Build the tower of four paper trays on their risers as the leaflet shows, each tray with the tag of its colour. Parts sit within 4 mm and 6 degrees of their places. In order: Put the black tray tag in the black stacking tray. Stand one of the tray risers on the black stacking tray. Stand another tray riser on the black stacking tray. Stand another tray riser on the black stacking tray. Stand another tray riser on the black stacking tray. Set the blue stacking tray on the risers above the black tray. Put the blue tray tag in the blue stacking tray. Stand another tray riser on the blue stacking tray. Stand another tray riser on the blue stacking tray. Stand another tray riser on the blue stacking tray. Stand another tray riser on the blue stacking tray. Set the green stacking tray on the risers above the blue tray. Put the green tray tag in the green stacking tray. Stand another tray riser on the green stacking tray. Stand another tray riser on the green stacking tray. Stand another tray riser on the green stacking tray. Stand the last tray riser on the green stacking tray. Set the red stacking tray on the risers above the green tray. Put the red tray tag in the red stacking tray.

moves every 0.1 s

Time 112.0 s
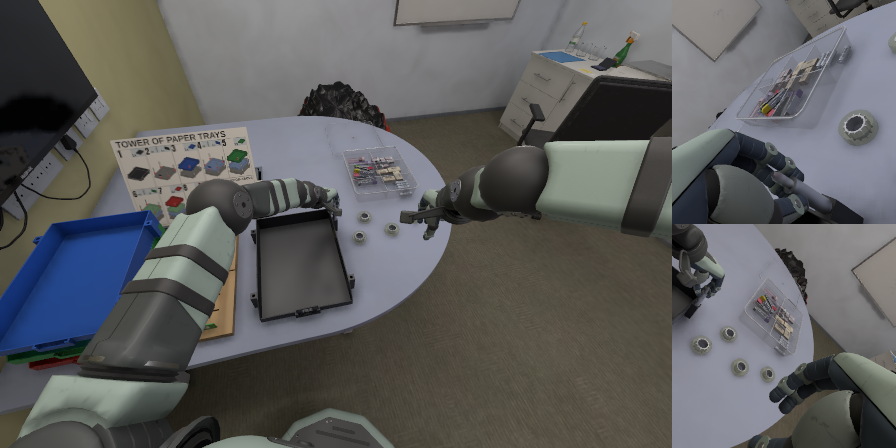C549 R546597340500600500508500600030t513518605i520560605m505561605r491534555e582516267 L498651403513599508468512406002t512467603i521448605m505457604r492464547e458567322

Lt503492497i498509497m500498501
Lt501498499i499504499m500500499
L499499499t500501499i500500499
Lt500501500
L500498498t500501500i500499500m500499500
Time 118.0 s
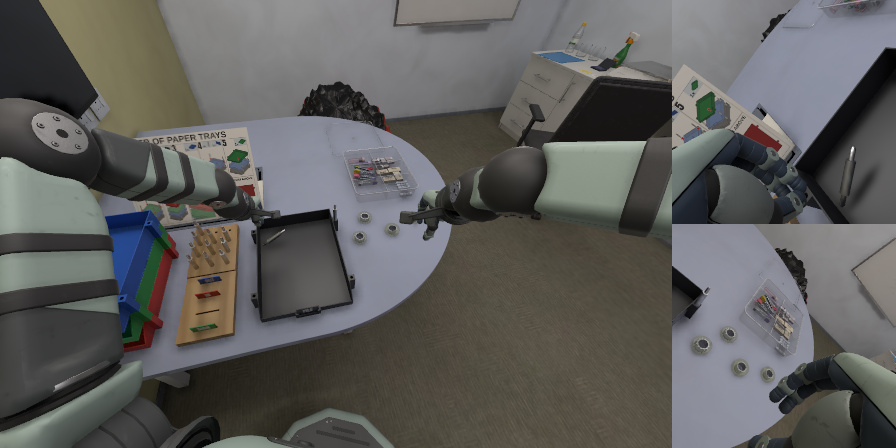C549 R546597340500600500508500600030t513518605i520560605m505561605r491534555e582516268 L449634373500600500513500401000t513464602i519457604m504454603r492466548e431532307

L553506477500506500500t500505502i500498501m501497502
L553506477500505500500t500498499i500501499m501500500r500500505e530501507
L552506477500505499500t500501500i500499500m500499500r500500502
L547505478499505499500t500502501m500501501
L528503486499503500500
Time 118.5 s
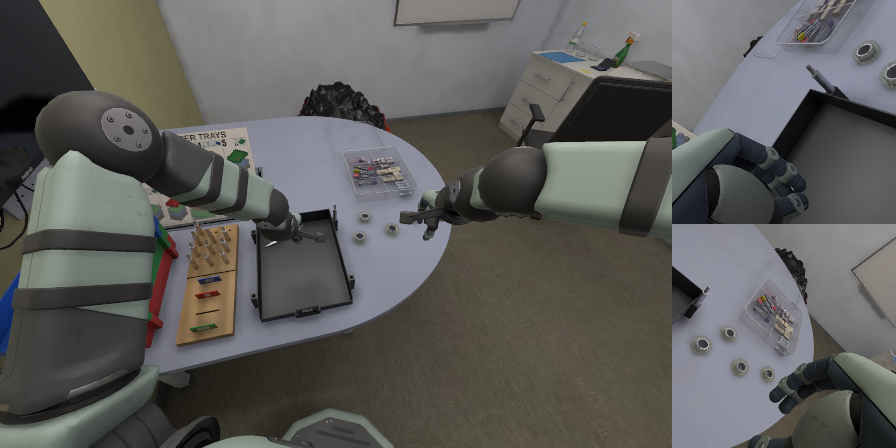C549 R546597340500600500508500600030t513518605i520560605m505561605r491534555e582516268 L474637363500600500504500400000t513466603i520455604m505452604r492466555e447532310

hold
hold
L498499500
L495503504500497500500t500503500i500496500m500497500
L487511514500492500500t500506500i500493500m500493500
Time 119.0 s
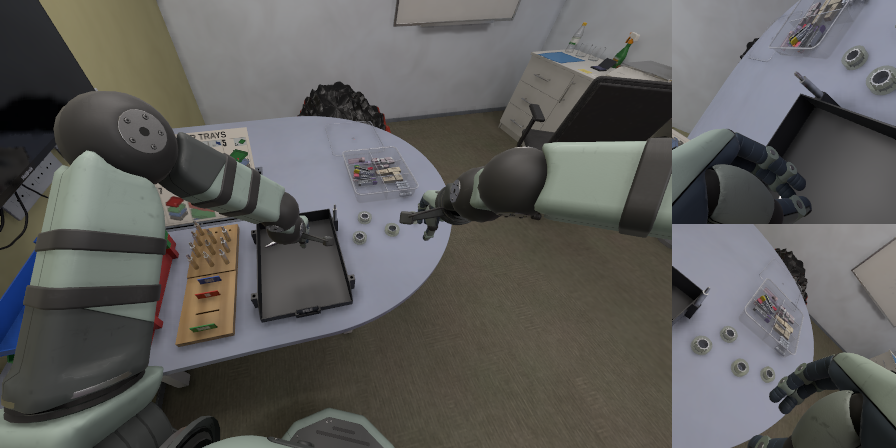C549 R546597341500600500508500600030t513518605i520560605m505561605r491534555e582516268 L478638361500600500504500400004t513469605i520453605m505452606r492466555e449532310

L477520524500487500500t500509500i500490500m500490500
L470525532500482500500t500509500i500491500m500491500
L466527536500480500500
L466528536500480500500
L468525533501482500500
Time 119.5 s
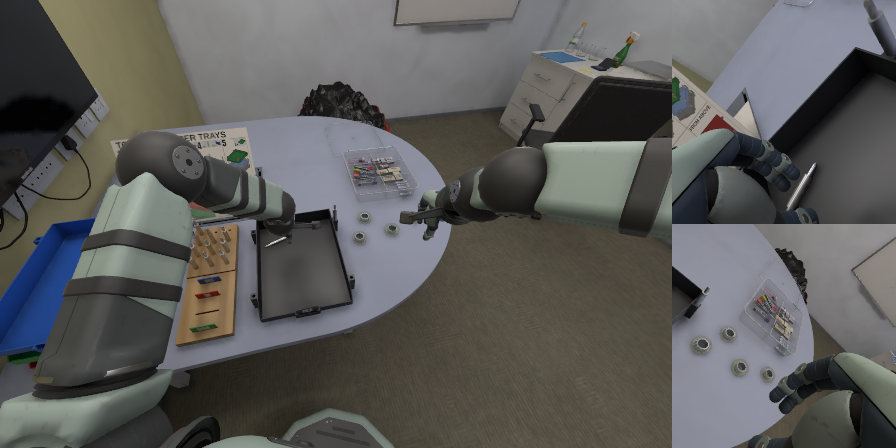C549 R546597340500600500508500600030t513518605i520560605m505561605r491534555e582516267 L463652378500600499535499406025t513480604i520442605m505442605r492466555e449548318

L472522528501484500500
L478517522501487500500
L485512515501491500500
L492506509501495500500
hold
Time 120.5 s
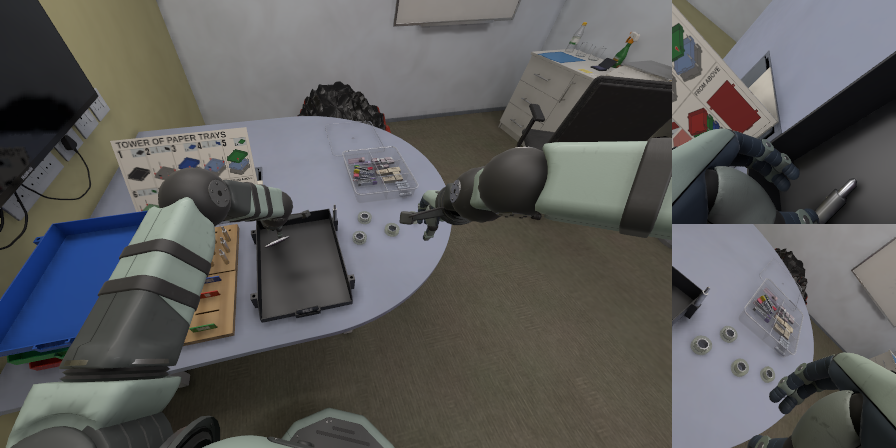C549 R546597340500600500508500600030t513518605i520560605m505561605r491534555e582516267 L452660389500600500554500416026t513480604i520441605m505441605r492466555e451562321

L500522498500502500500
L500524498
L500518499
L501514499
L501510498
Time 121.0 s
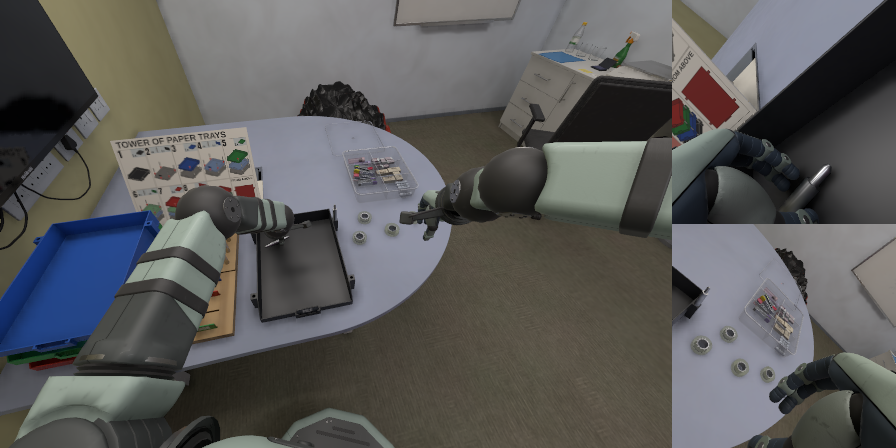C549 R546597340500600500508500600030t513518605i520560605m505561605r491534555e582516267 L452671389500600500553500415026t513480604i520441605m505441605r492466555e452570322

L500505498
hold
hold
hold
Lt500496500i500502500m500503500
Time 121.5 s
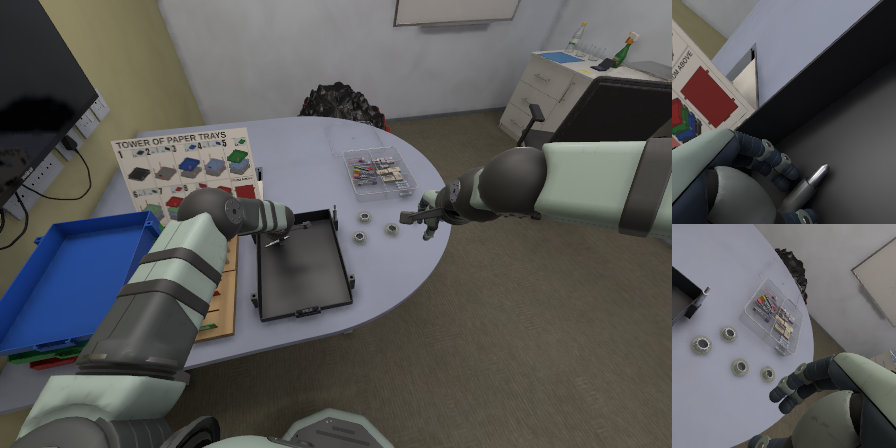C549 R546597341500600500508500600030t513518605i520560605m505561605r491534555e582516268 L452671389500600500553500415026t513480604i520441605m505442605r492466555e452571322

Lt500494500i500504500m500505500
L499503498
L499503498500500501500t500494500i500504500m500505500
Lt500494500i500504500m500505500
Li500504500m500505500
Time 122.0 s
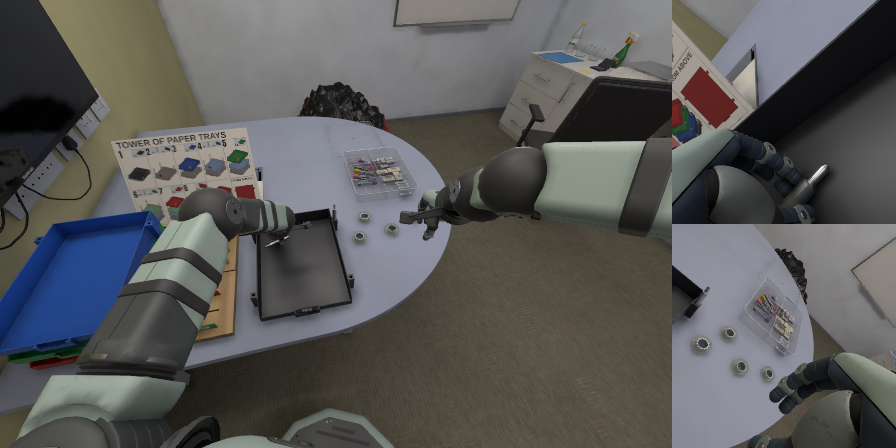C549 R546597341500600500508500600030t513518605i520560605m505561605r491534555e582516268 L452671389500600500552500415015t512476605i520447605m505449605r492466555e452571323

Lt500493499i500504500m500504500
Lt500493499i500504500m500503500
Lt500497499i500499500m500501499
Lt501492497i500501499m500503498r500500499
Lt501487496i499504498m499506497r500500498
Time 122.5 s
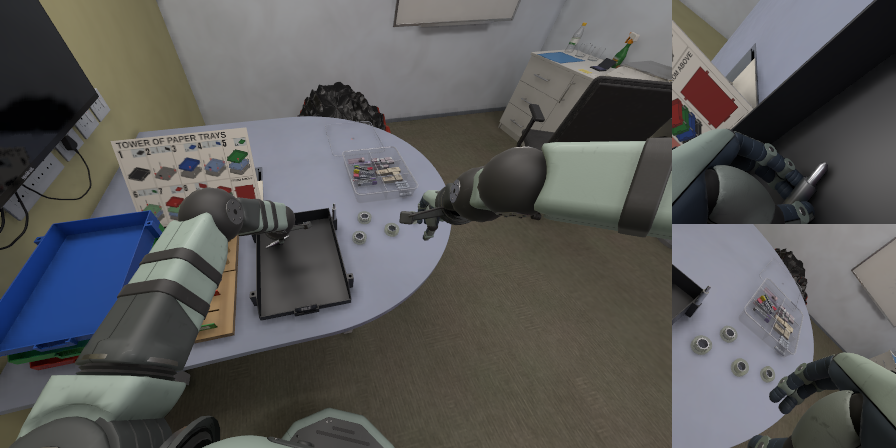C549 R546597341500600500508500600030t513518605i520560605m505561605r491534555e582516268 L452671389500600500552500415010t513473604i520449605m506451605r492466555e452571323

Lt501484495i499506498m499507497r500500497
hold
Lr500500498
Lt501487496m500507497r500500498
Lr500500498
L499502498
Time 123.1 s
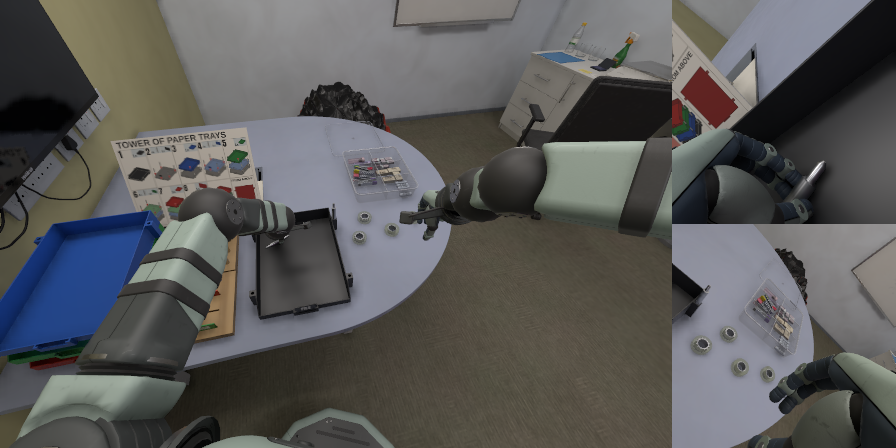C549 R546597341500600500508500600030t513518605i520560605m505561605r491534555e582516268 L452671389500600500552500415009t513472604i520450605m505451605r492466551e453572322

L499500498t500487496r500500498
L499496498
L499492498
L499484499r500499498
L500478498
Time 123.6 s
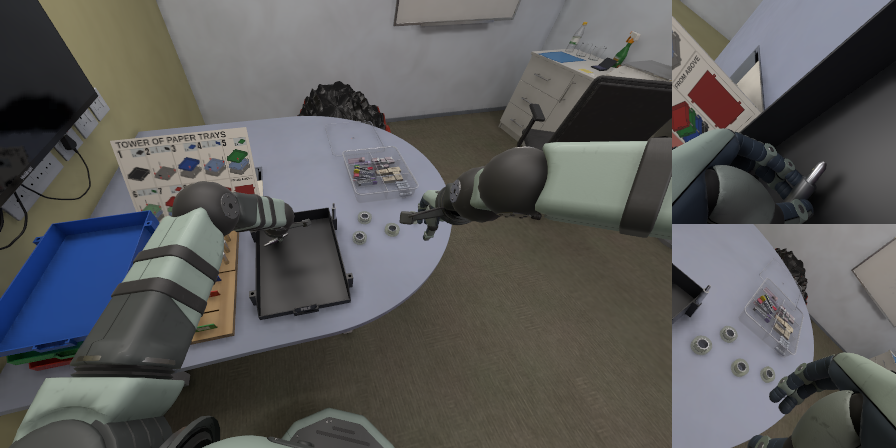C549 R546597340500600500508500600030t513518605i520560605m505561605r491534555e582516267 L452667389500600500553500415009t513472604i520450605m505451605r492466548e452568322

L501472498
L501468499
L500472499r499499499
hold
L499496499
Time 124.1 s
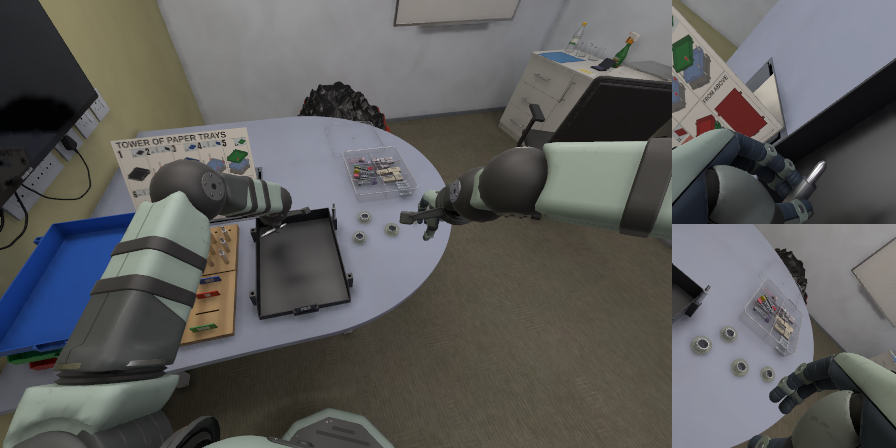C549 R546597340500600500508500600030t513518605i520560605m505561605r491534555e582516268 L452656389500600500553500415009t513472604i520450605m505451605r491464547e450558321

hold
L500499499
L499498495502500498500
L497495488506500494500
L495492481509499489500
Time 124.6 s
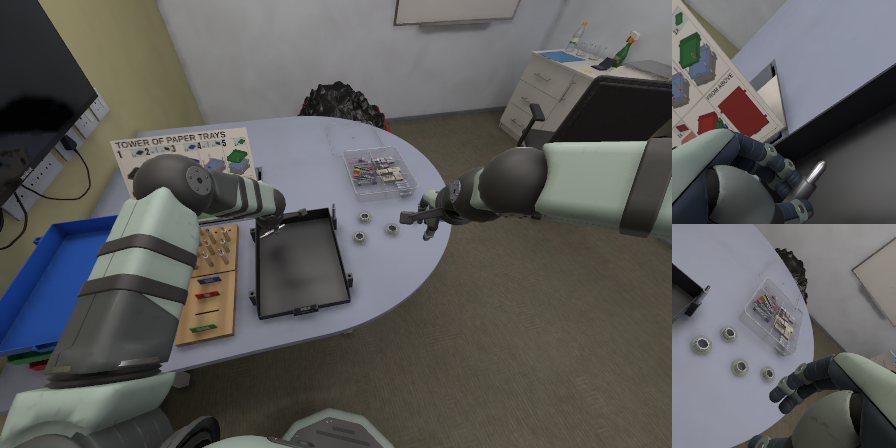C549 R546597340500600500508500600030t513518605i520560605m505561605r491534555e582516267 L451655386505600505553502415009t513472604i520450605m505451605r491464547e446555320

L495492476511499487500
L495491474512499486500
L494491474512498485500
L494491474512498485500
L495491474513499485500
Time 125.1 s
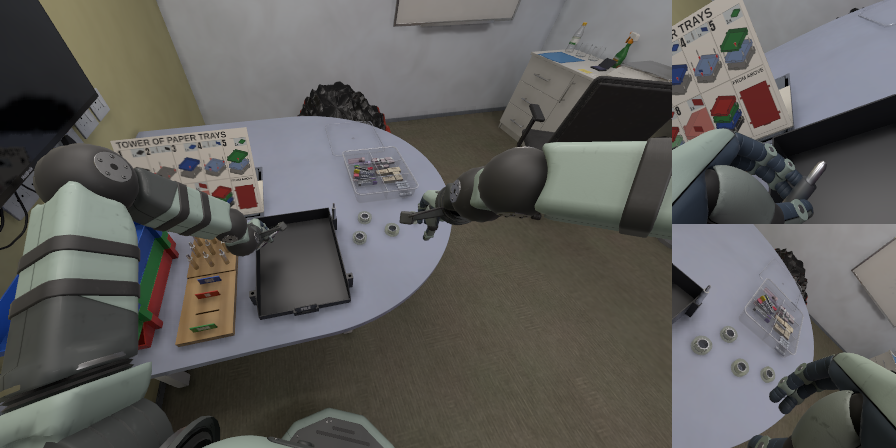C549 R546597340500600500508500600030t513518605i520560605m505561605r491534555e582516268 L450651375528593525556505417009t513472604i520450605m505451605r491464547e427548314

L495492474513499486500
L494492474512499486500e464509485
L495492475512499485500e466513485
L495493475512498485500e465520485
L496493475512498486500e465532485
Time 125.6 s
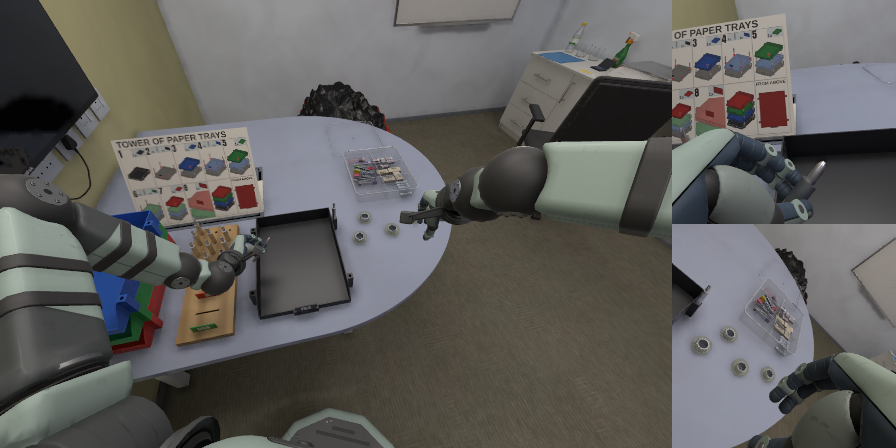C549 R546597341500600500508500600030t513518605i520560605m505561605r491534555e582516268 L448646361551573546561508421009t513472604i520450605m505451605r491464547e408553306

L496492476512499486500e467542483
L495492476513499486500e476547487
L494492476514499485500e481550487
Re501501501 L495491476513498485500e483548483
L496492478512499487500e483542477
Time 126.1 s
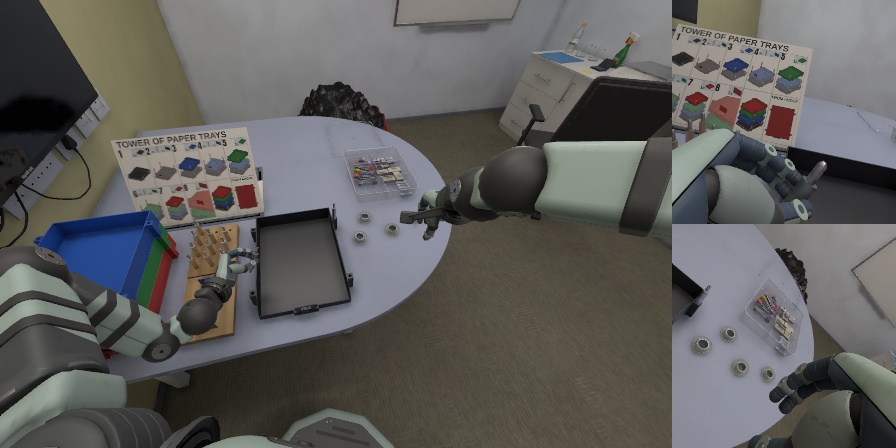C549 R546597341500600500508500600030t513518605i520560605m505561605r491534555e582516268 L446642349564546561565509425009t513472604i520450605m505451605r491464547e395576297

L498493480512499488500e481539470
L497494482510499490500e483535466
L497495484509499491500e486528468
L498496485508500492500e490523471
L499496485507500492500e493521472
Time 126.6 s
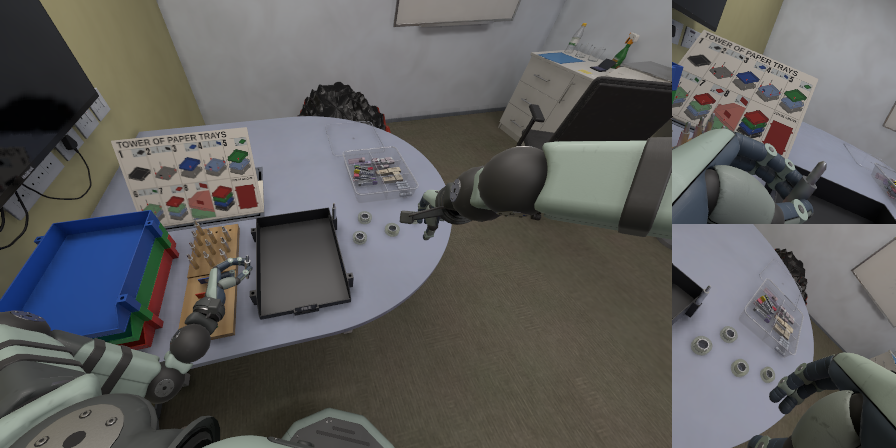C549 R546597341500600500508500600030t513518605i520560605m505561605r491534555e582516268 L444639341569524568568509427009t513472604i520450605m505451605r491464547e387592281

L499497486507500492500t499487496r500499500e496521474
L499498486507499492500e497520475
L498498486507499492500e499520475
L498504486507499492500e502522476
L498515486507499492500e507528477
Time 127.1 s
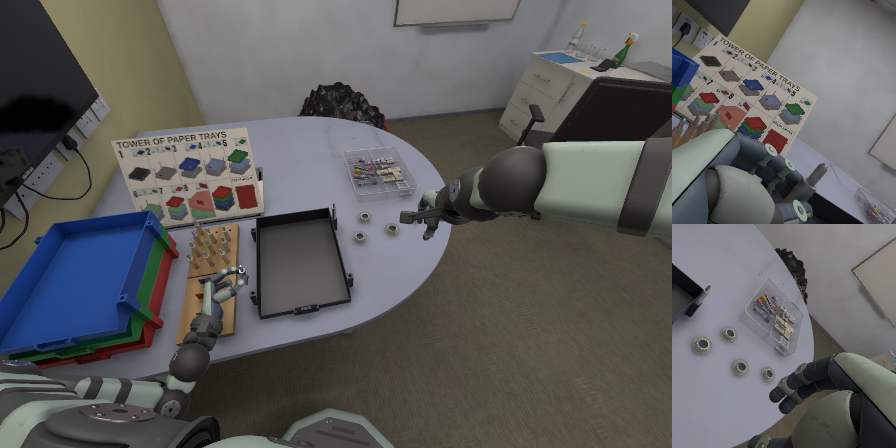C549 R546597341500600500508500600030t513518605i520560605m505561605r491534555e582516268 L443639335570505571570508430009t512472604i520450605m505451605r491463547e385603268

L498520489505499494500e509527481
L499518493503499497500e508520488
L501511497e505511495
L501505499e502504498
hold
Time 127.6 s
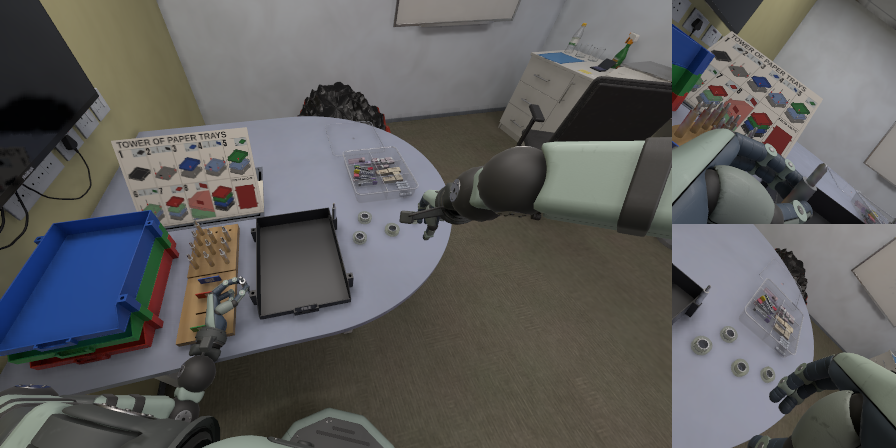C549 R546597341500600500508500600030t513518605i520560605m505561605r491534555e582516268 L443646332570499572572508431009t511472604i520450605m505451605r491463547e388612262

hold
hold
L503499502498500498500t502487496m499508496
L504499504496500497500
L504499504496500497500e498498498
L502500503497500498500e499499496
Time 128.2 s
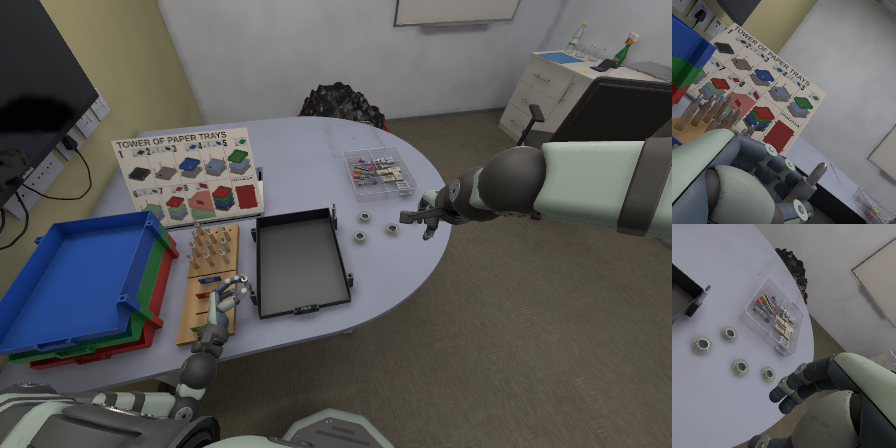C549 R546597341500600500508500600030t513518605i520560605m505561605r491534555e582516268 L444646334570500572572502430009t512472604i520450605m504451605r491463547e388611262

Le499500497
hold
L501499499
hold
hold
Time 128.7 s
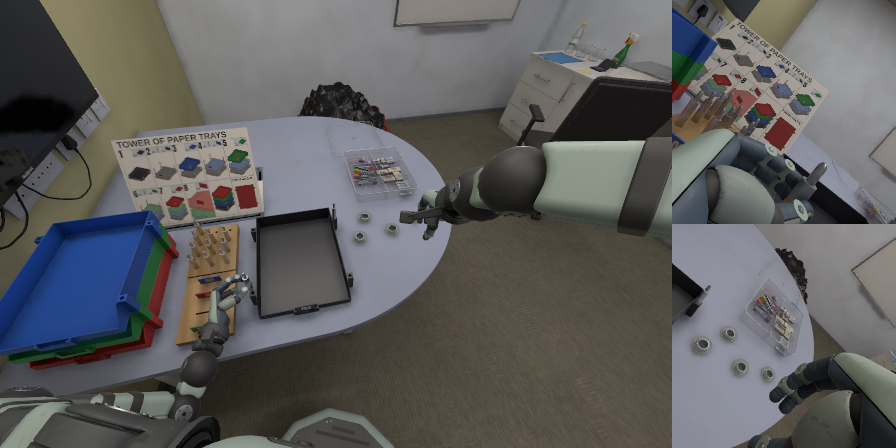C549 R546597341500600500508500600030t513518605i520560605m505561605r491534555e582516268 L444646335570500572572501430009t512472604i520450605m504451605r491463547e388611261

L501500499502500501500
L501502499504500502500
L501503499504500502500e504508494
L501503499
L501505498
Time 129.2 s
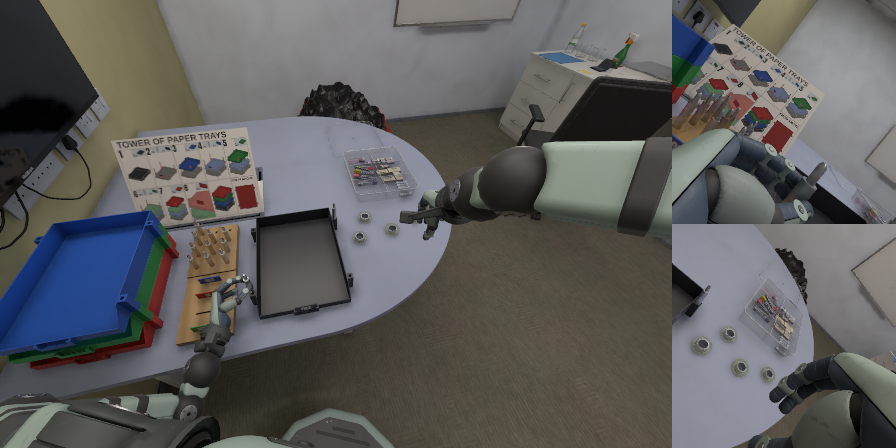C549 R546597341500600500508500600030t513518605i520560605m505561605r491534555e582516268 L444647335570499572572505430009t512472604i520450605m504451605r491463547e389614259

L501506499e503505494
L500510499e504508491
L500514499e505509493
L501511499
L501505499
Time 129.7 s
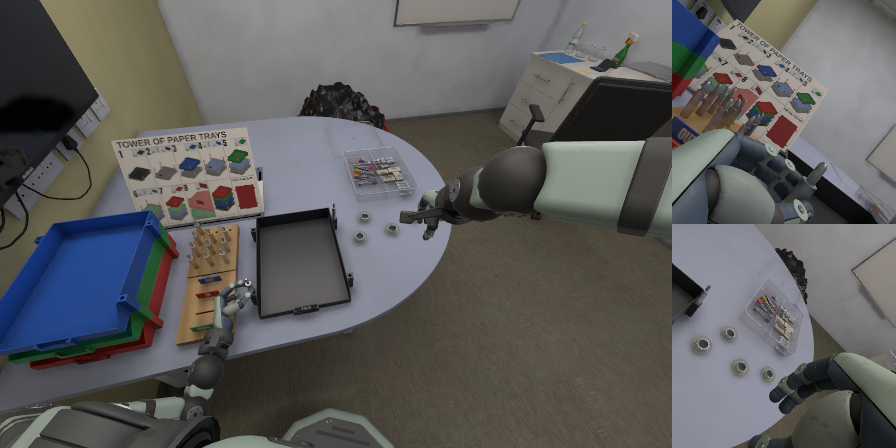C549 R546597341500600500508500600030t513518605i520560605m505561605r491534555e582516268 L444653335570499572572505430009t512472604i520450605m504451605r491463547e392618256

hold
Lt500487496
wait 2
Lt500493498i500503499m500504498
Lt501500500i500500501m500501500
L500498499t500501500i500499500m500499500
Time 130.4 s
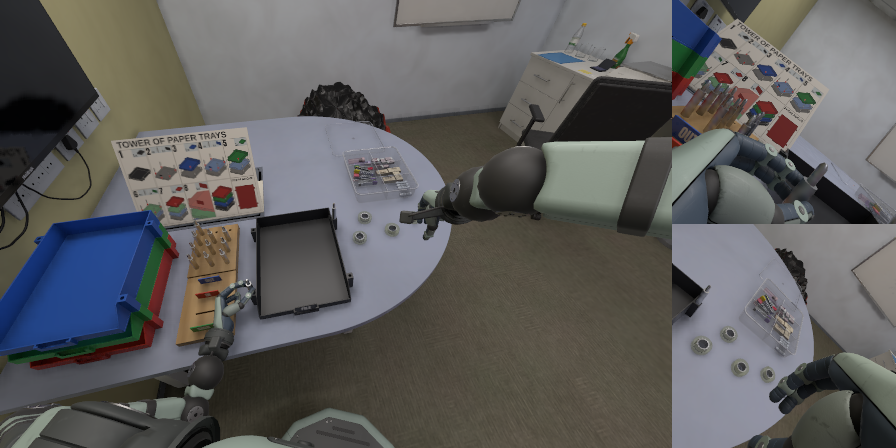C549 R546597341500600500508500600030t513518605i520560605m505561605r491534555e582516268 L444653335570499572572505430011t512474605i520449605m504451605r491463547e392618256

hold
Lt500500499i500499500m500499500
Lt500501500i500498500m500498500
L501499499t500505500i500495500m500495500
L501496499t500508500i500491500m500491500r500501504
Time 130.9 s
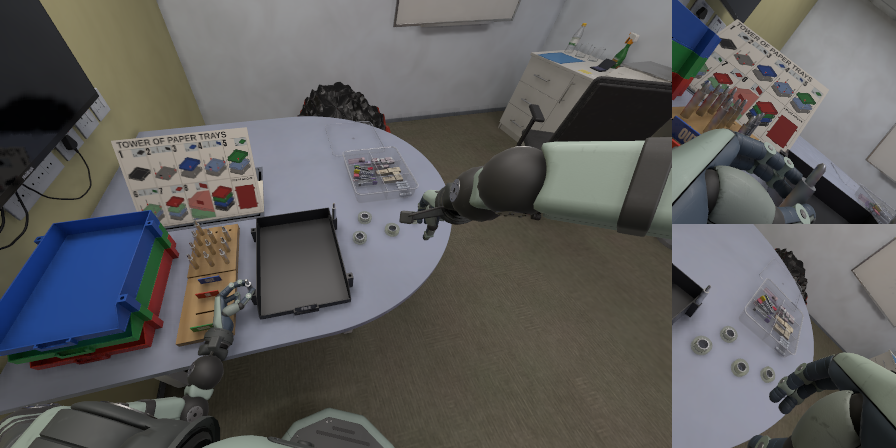C549 R546597341500600500508500600030t513518605i520560605m505561605r491534555e582516268 L444653335570499572572505430015t512476605i520447605m504448605r491463547e392618256

L501482499t500510500i500489500m500489500r501503505
L500467500500501501500m501491500r501502506
L496458504498501504500i500496500r500501505
L491457509496502507500r500500504
L485471516493503511500
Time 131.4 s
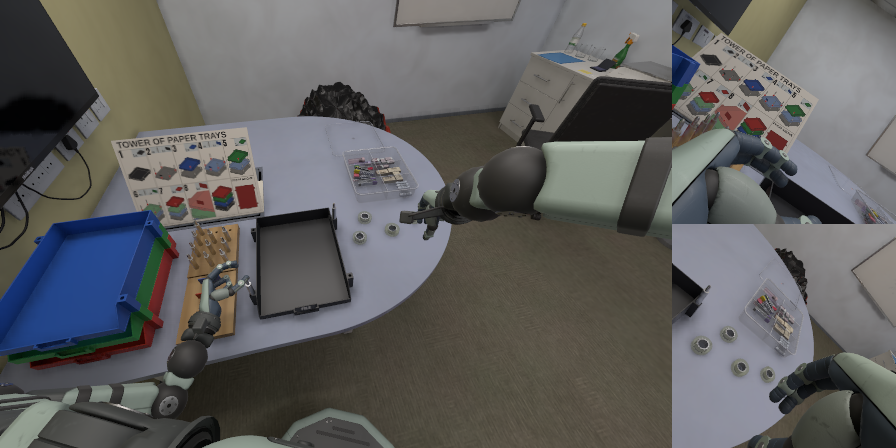C549 R546597341500600500508500600030t513518605i520560605m505561605r491534555e582516268 L441636338571507570570507428036t512485605i520437605m505436605r492466555e384604261

L480487521491504514500
L477497523490504515500
L477500524490504516500
L477502524490503516500
L477502524490503516500
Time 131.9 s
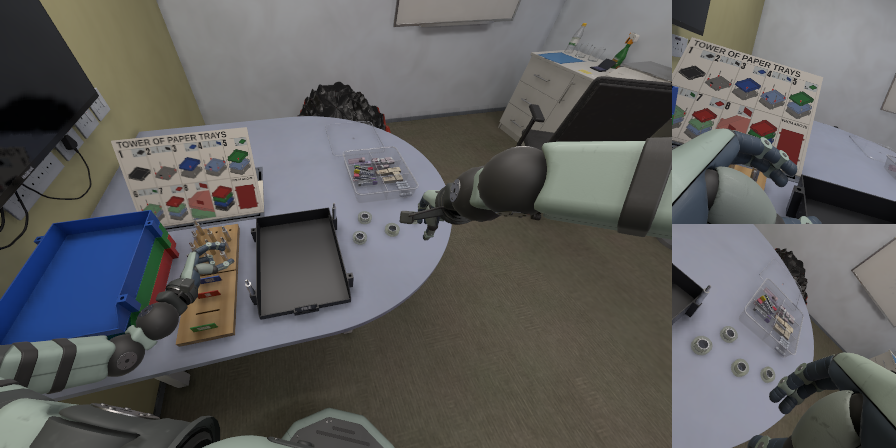C549 R546597341500600500508500600030t513518605i520560605m505561605r491534555e582516268 L429637350569539561562512422036t512485605i520437605m505436605r492466555e379580265

L478502524490504516500
L478502523489504516500
L477502523489504516500
L477502524489504517500
L478503524489503517500
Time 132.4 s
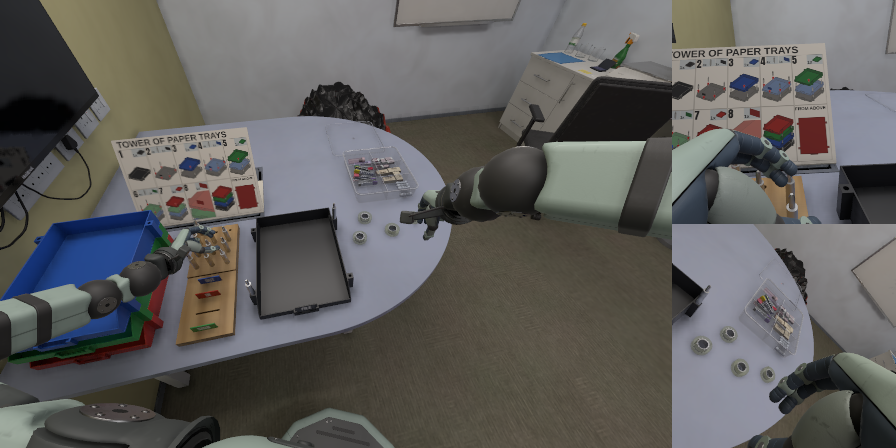C549 R546597341500600500508500600030t513518605i520560605m505561605r491534555e582516268 L416639363557568546552513415036t512485605i520437605m505436605r492466555e378571266

L478503523489503516500
L478503523490504516500
L478504523489504516500e505523516
L478504523489504517500e509522524
L479503524489504517500e512517528
